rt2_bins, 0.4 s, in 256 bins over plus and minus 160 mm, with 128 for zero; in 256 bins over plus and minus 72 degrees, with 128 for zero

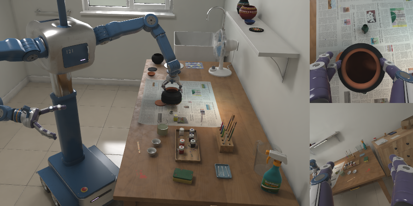R 582 -312 363, 67 72 -14, 63 -67 -39, 126, tips 0 -75 146, 12 74 147, -12 74 147. L 347 623 129, -30 30 -91, 79 62 -5, 97, tips 0 51 147, 12 -74 147, -12 -52 148. Camera 1599 -668 1028, -65 58 -50, 66 75 1

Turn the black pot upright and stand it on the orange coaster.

0 128 128 128 128 128 128 0 128 128 128 128 128 128 128 128 128 106 108 128 131 131 159 88 128 128 128 128 128 128 128 128 128
